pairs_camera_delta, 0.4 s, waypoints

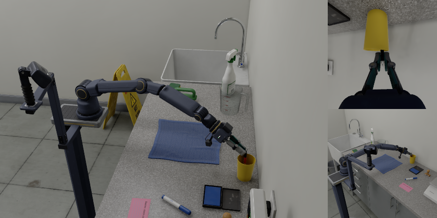R 325 172 1430, 74 66 -10, 48 -42 77, 8. Camera 1947, -2 -85 -53

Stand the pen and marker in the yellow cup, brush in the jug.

position x=+0 y=+2 z=+1 rotation rx=+0.1 ry=+0.0 rz=+0.0 grip=-1
